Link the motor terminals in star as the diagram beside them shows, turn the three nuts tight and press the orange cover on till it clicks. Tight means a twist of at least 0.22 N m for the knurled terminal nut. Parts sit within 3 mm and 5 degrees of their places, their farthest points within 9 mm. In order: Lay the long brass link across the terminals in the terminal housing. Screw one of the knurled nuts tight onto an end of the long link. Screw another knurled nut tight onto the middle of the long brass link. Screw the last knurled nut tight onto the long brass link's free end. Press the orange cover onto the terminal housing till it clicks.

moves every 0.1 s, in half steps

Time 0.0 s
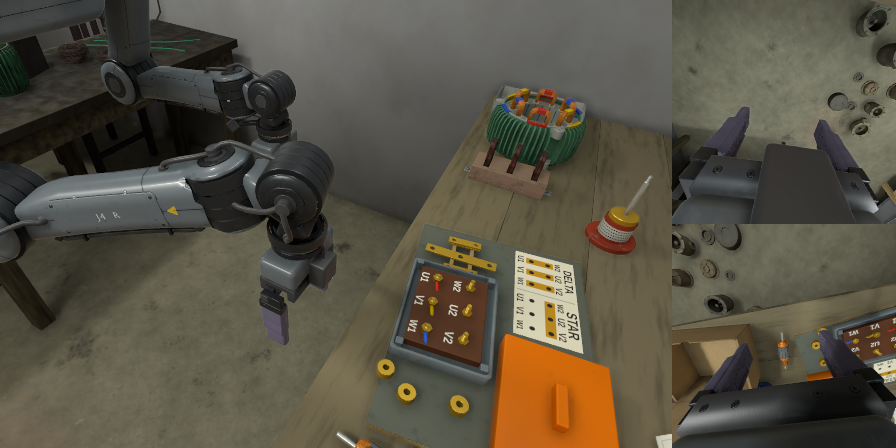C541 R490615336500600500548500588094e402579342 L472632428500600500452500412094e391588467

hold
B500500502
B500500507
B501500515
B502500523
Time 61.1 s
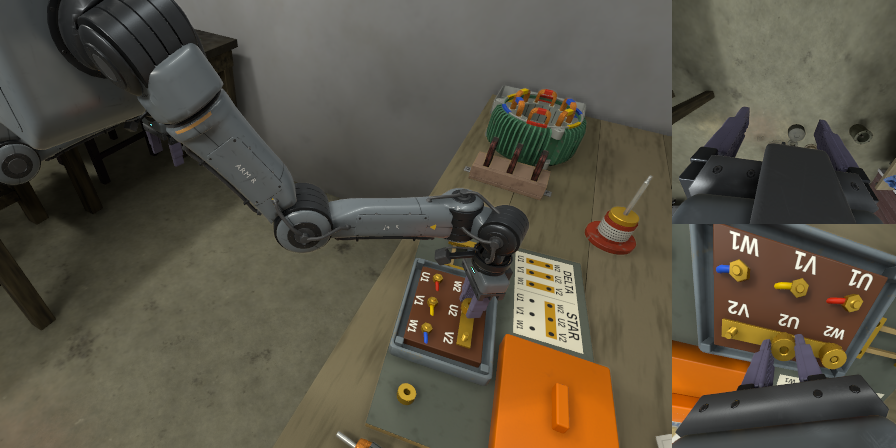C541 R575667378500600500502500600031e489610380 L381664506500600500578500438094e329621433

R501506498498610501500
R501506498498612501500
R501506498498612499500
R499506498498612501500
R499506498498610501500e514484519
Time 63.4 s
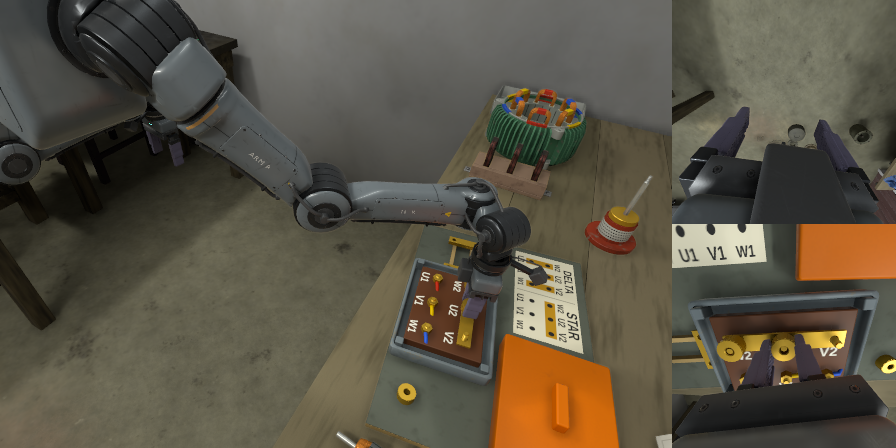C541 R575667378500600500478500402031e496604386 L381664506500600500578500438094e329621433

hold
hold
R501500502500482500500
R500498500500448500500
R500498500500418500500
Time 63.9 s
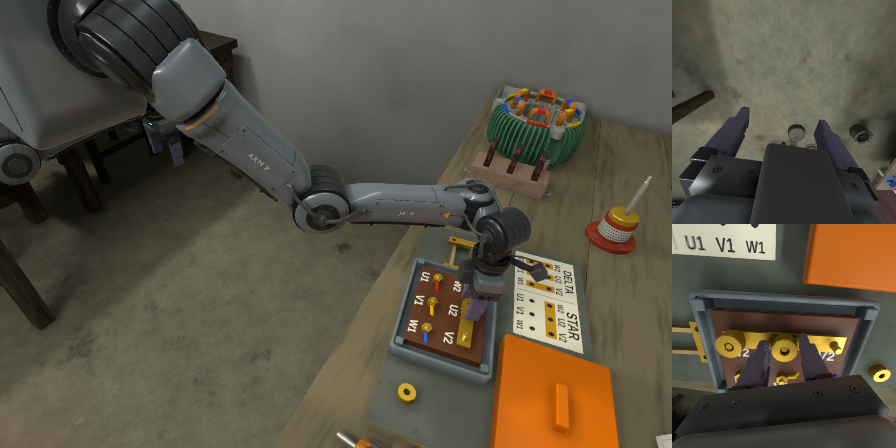C541 R575667378500600500496500400041e495605385 L381664506500600500578500438094e329621433

R499500498500400500500
R500502500500394500500
R500500500500392500500
R500500500500392500500
R500500500500392500500
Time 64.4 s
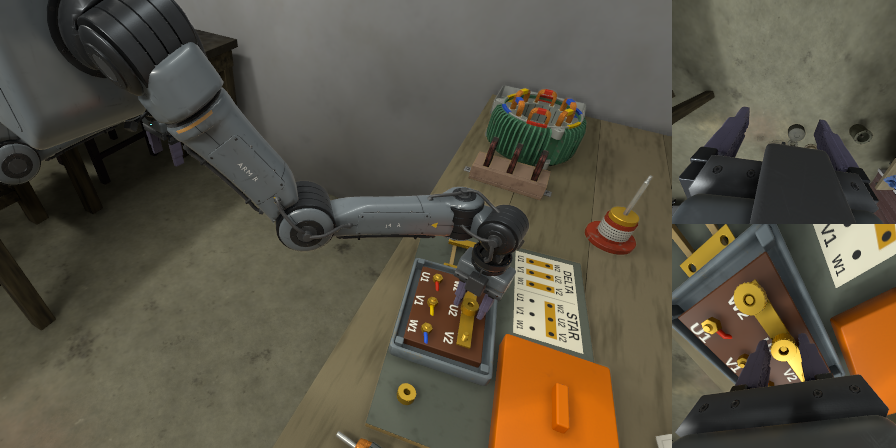C541 R575667378500600499583500444041e489610380 L381664506500600500578500438094e329621433

R500500500500392500500
R500500500502390499500
R500500500501390502500
R500500500501392502500
R502500499500392500500
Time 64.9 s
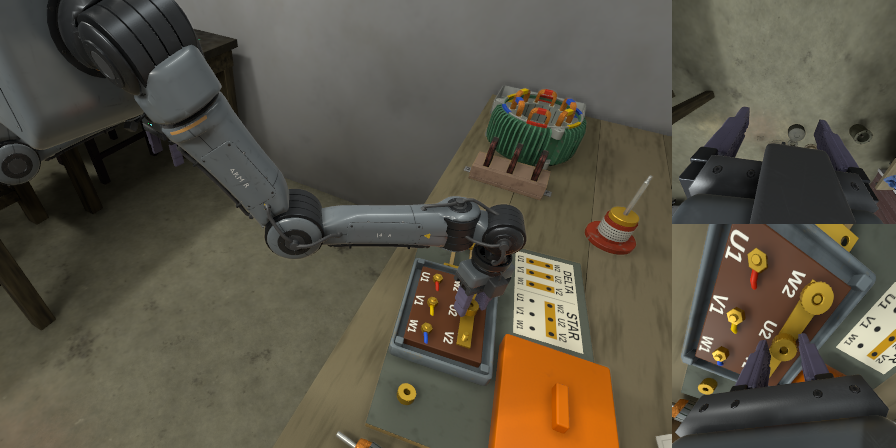C541 R575667378500600499590501544041e485612378 L381664506500600500578500438094e329621433

R500500500500390500500
R498502501500392500500
R500500500500392500500
R500500500501392502500
R500500500501390502500
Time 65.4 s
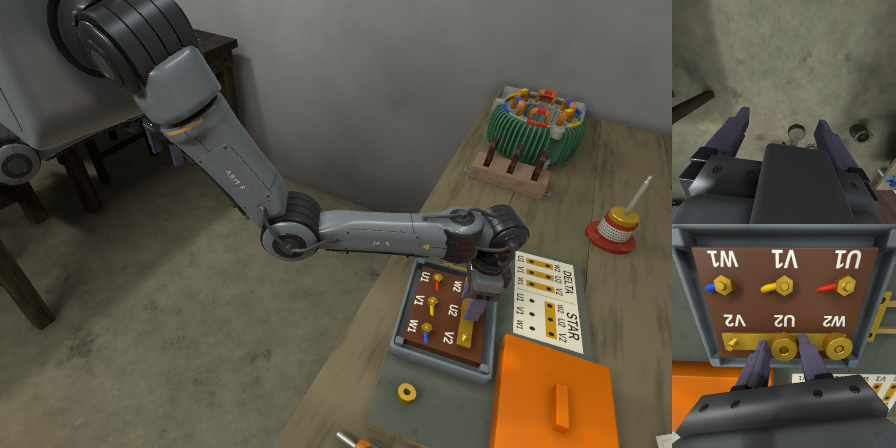C541 R575667378500600499516501599041e484613377 L381664506500600500578500438094e329621433

R500500500500390500500e515490493
R500500500500392500500
R502498499501392502500
R501500502501392502500
R500500500500390500500
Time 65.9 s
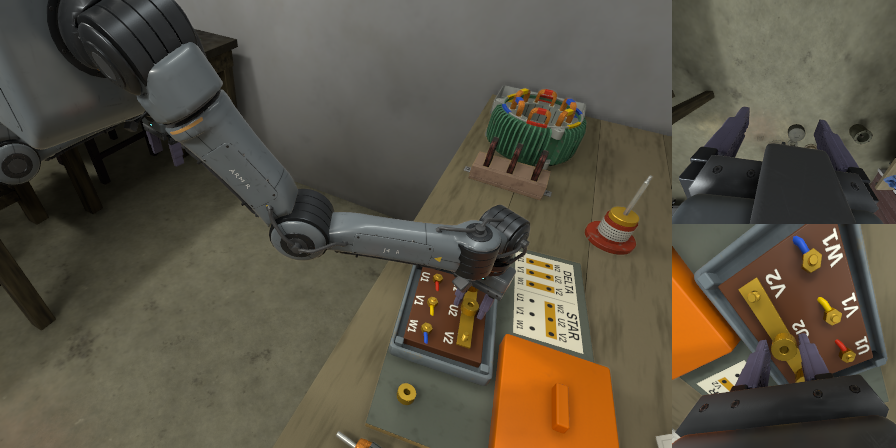C541 R575667378500600499416500554041e489609375 L381664506500600500578500438094e329621433

R500500500500390500500
R500500500501392502500
R501500502501392502500
R500500500500392500500e520482483
R499500498500392500500e508492493
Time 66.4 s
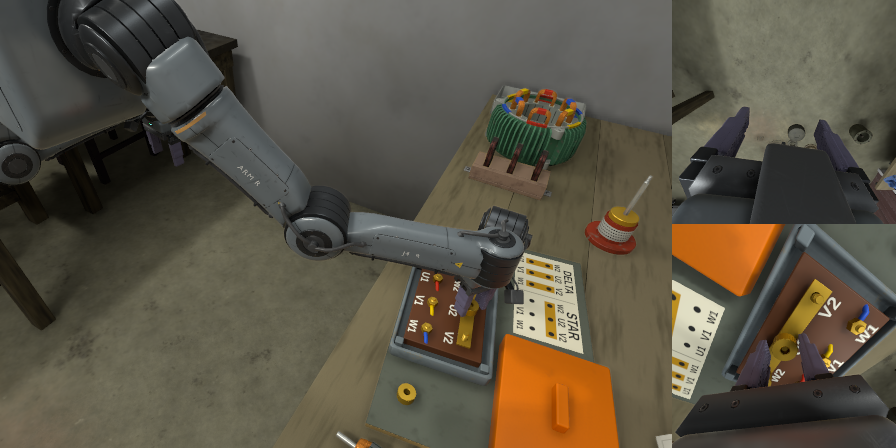C541 R575667378500600499412500453041e496604370 L381664506500600500578500438094e329621433

R498500501501392502500e504496499
R501500502501392502500e501498502
R502500499500390500500e498502501
R499500498500390500500e498502501
R498500501500396500500e500500500
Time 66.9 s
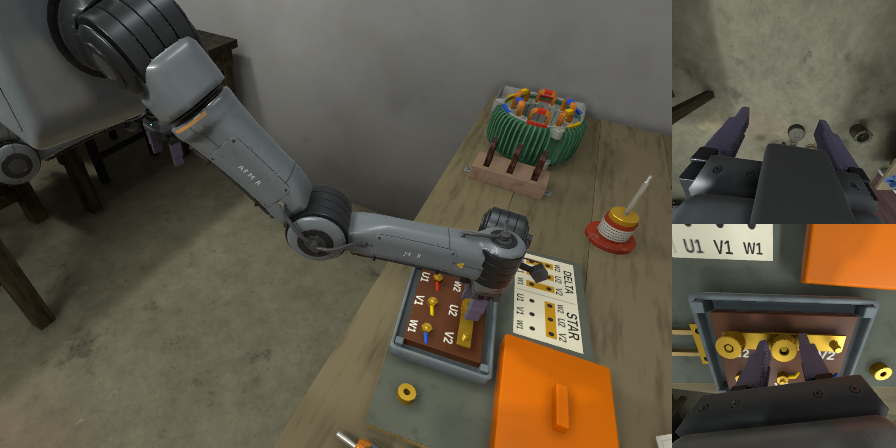C541 R575667378500600499487499401041e496604370 L381664506500600500578500438094e329621433

R501500502500408500500e501498498
R500500500500434500460
R499500498500470500500
hold
hold
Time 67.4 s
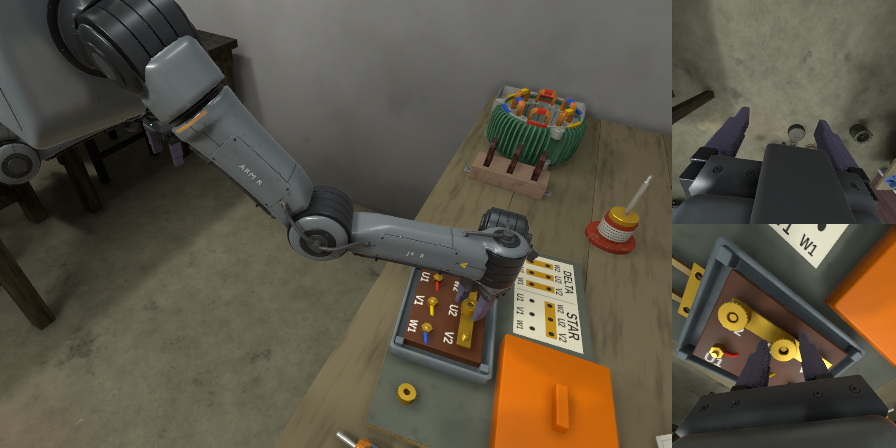C541 R575667378500600499545499411041e497603369 L381664506500600500578500438094e329620433

hold
hold
hold
hold
R500500500500520500500
R500500500500554500500e484516517
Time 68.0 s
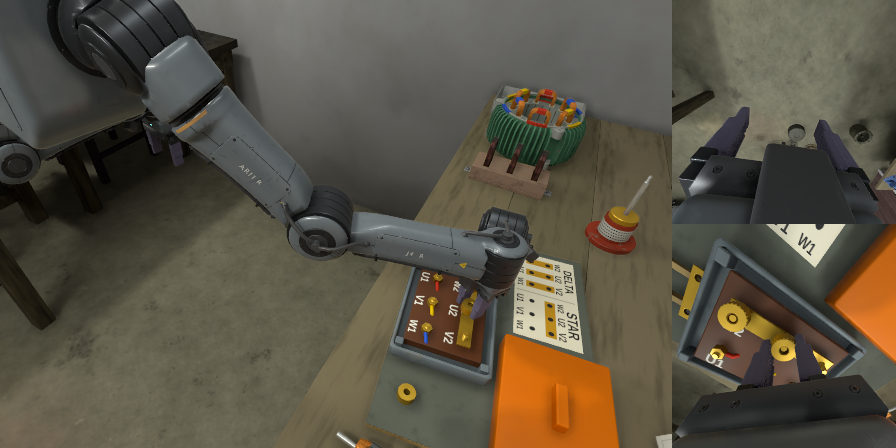C541 R575667378500600500539500408032e496603369 L381664506500600500578500438094e329620433

R502500499500582500500
R502500499500600500500
R502500499500610500500
R502500499500614500500
R502500499499612498500
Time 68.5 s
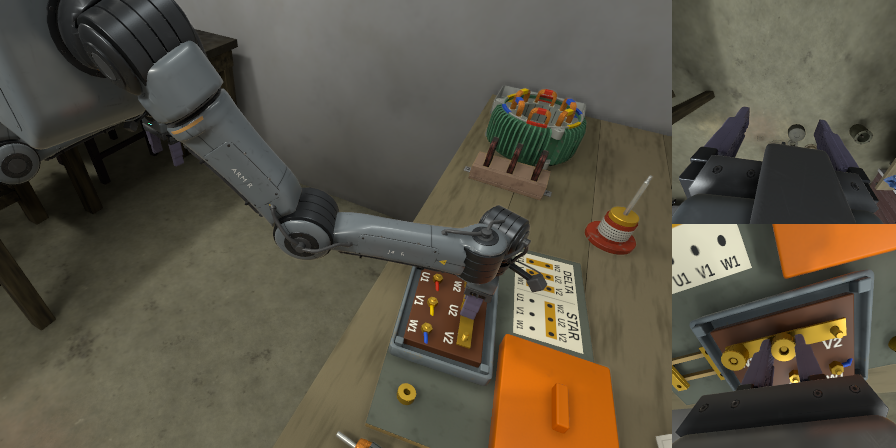C541 R575667378500600500448499415032e490609375 L381664506500600500578500438094e329621433

R502500499499610498500
R502500499500612500500
R502500499499612498500
R502500499499612498500
R502500499500610500500
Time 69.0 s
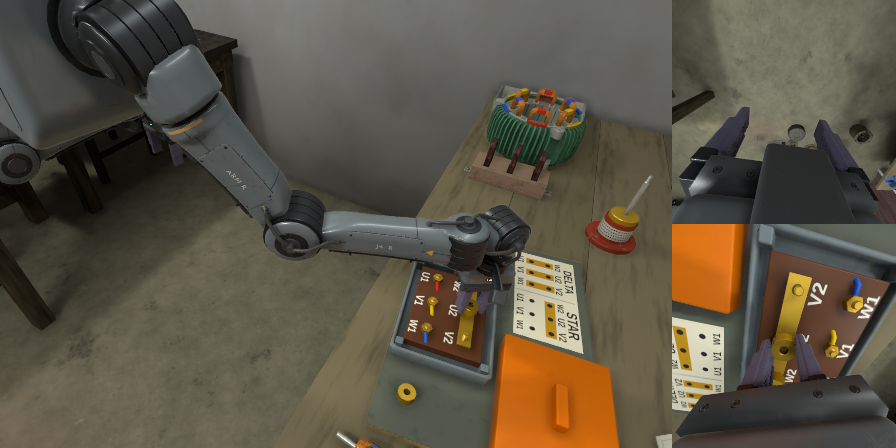C541 R575668378500600500400500505032e485612377 L381664506500600500578500438094e329621433

R502500499499610498500
R502500499499610498500
R502500499499612498500
R502500499499612498500
R502500499499612498500
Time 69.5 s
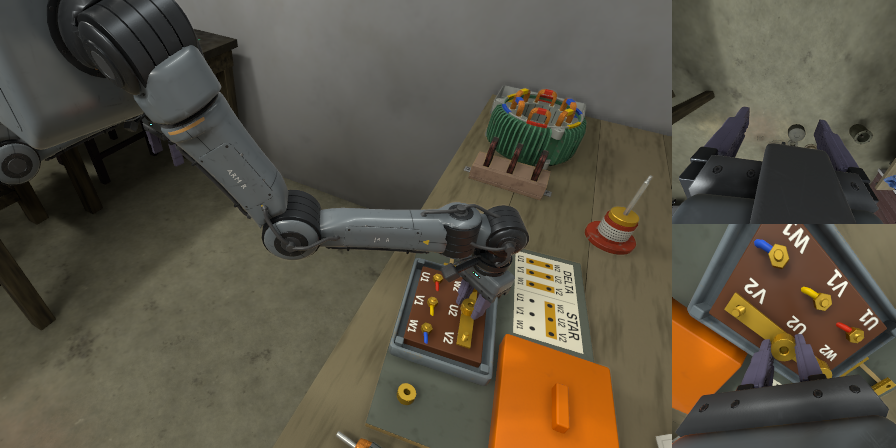C541 R575668378500600500457500590032e485613378 L381664506500600500578500438094e329621433

R502500499499610498500
R502500499499610498500
R500500500498612499500
R500500500498612501500e520486511
R500500500500610500500
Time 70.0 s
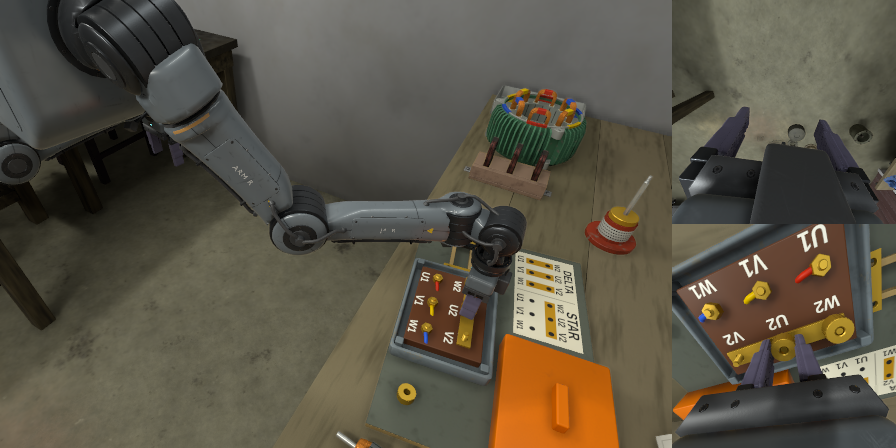C541 R575668378500600500559500580032e488611380 L381664506500600500578500438094e329620433

R502500499500610500500
R502500499500612500500
R502500499500612500500
R502500499500610500500
R500500500500610500500e523480520
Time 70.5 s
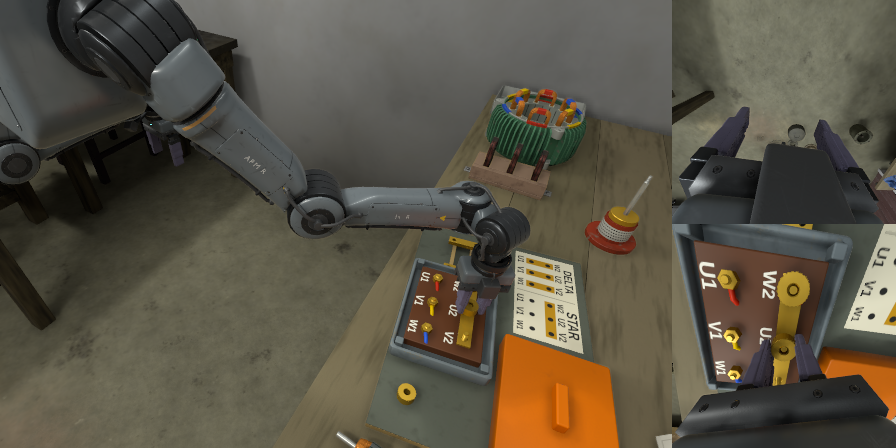C541 R575668378500600500600500497032e494605385 L381664506500600500578500438094e329620433

R500500500500612500500e512490511
R500500500500610500500e505496503
R500500500500610500500e501498502
R500500500500612500500e501498502
R502500499500612500500e499502498
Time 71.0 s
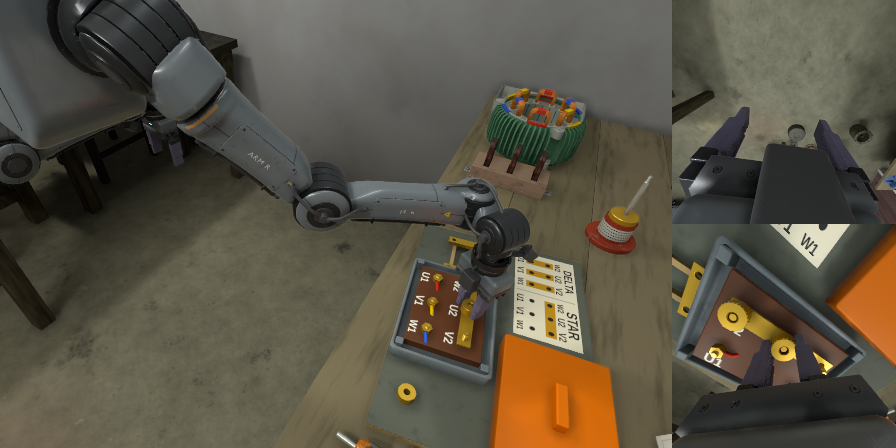C541 R575668378500600500535500406032e496604387 L381664506500600500578500438094e329620433

R502500499500606500500e499502498
R502500499500594500500e500500500
R500500500500566500500e500500500
R500500500500530500500
hold
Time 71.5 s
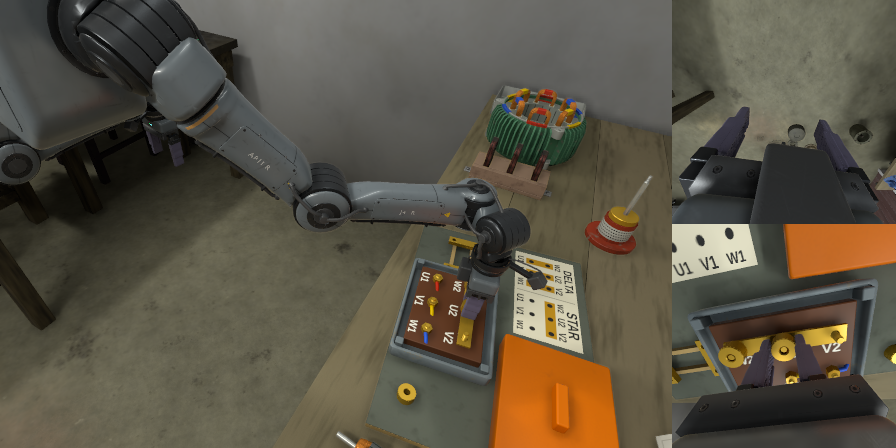C541 R575668378500600500466500406032e496604386 L381664506500600500578500438094e329621433

hold
R502500499500500500510
R502500499500500500509
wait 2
R500500500
hold
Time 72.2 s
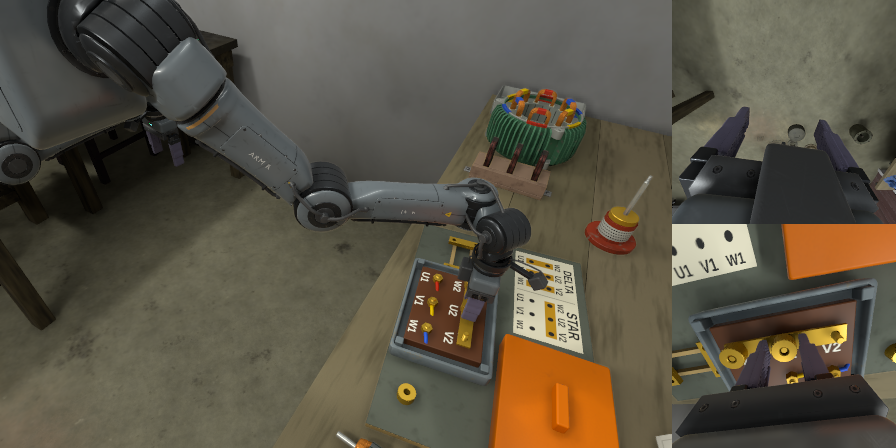C541 R575668378500600500465500406041e496604386 L381664506500600500578500438094e329621433

R500500500500494500500
R500500500500464500500
R500500500500432500500
R498502501500408500500
R500502500500396500500
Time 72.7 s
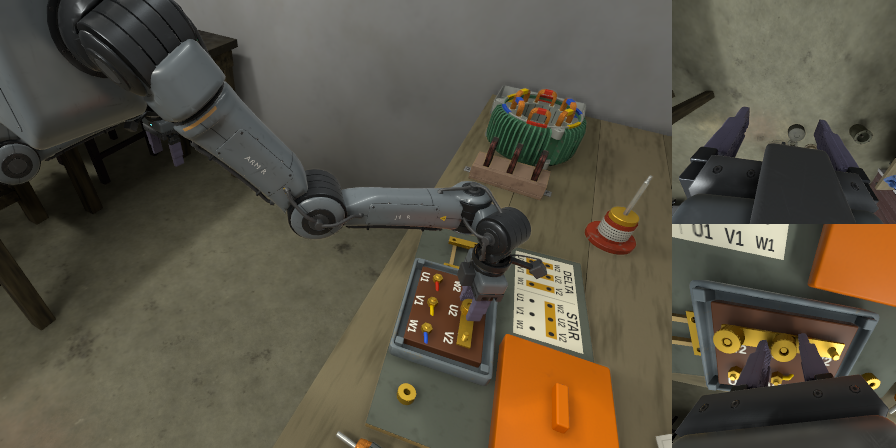C541 R575668378500600500511500401041e493607384 L381664506500600500578500438094e329621433

R500500500500392500500
R500498500500392500500
R500500500500390500500
R500500500500390500500
R500500500500392500500
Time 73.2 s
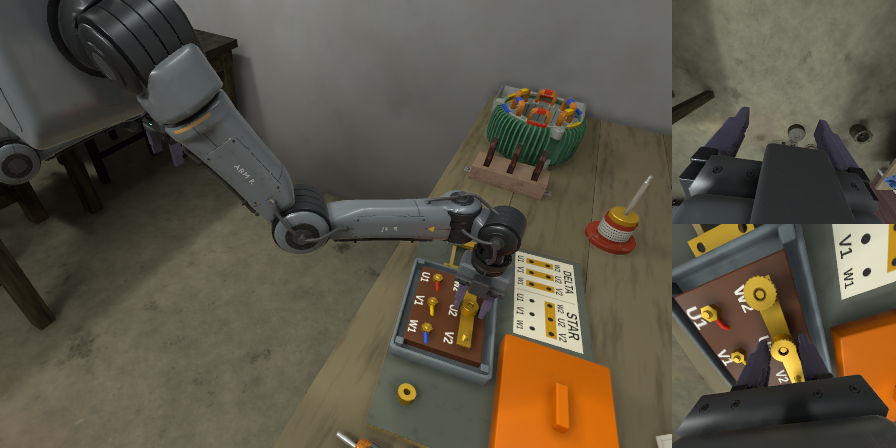C541 R575668378500600499587500451041e487611379 L381664506500600500578500438094e329621433

R500500500502392501500
R500500500502392501500
R500500500500392500500
R500500500500392500500
R500500500500392500500
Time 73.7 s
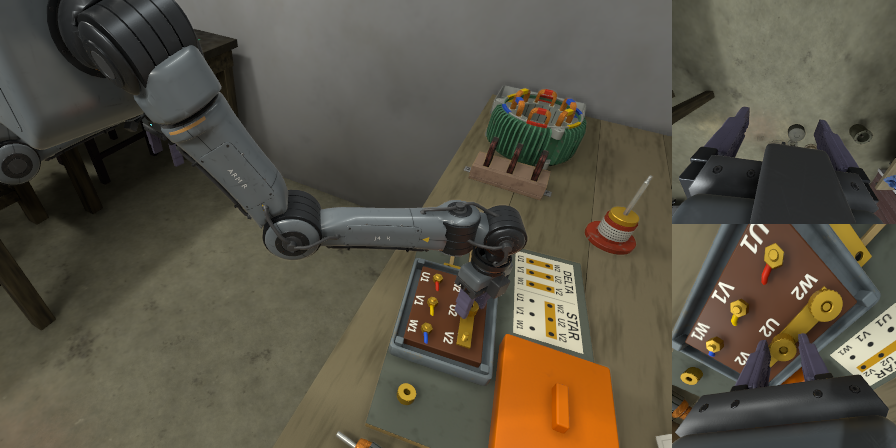C541 R575668378500600499586500552041e484613378 L381664506500600500578500438094e329621433

R500500500500390500500
R500502500500392500500
R500502500501392502500
R500500500501392502500
R500498500500390500500e517490493
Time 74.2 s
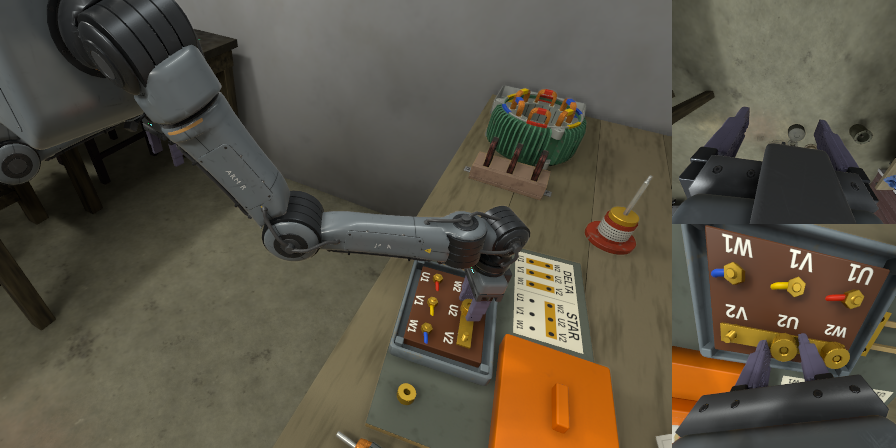C541 R575668378500600499487501599041e485612377 L381664506500600500578500438094e329621433

R500498500500390500500
R502498499500392500500
R501500502501392502500
R500500500501392502500
R500500500500392500500
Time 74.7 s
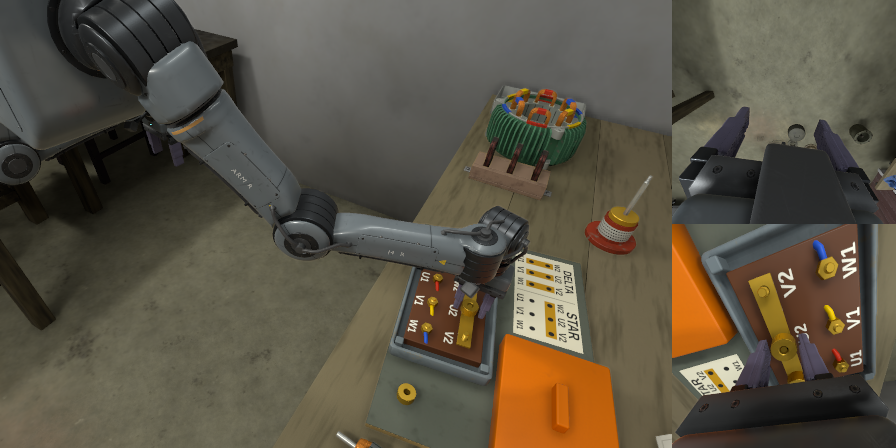C541 R575668378500600499407500537041e491608374 L381664506500600500578500438094e329621433

R500500500500390500500
R500500500501392502500
R500500500501392502500e518482484
R500500500501392502500e505494496
R498502501501392502500e498500501
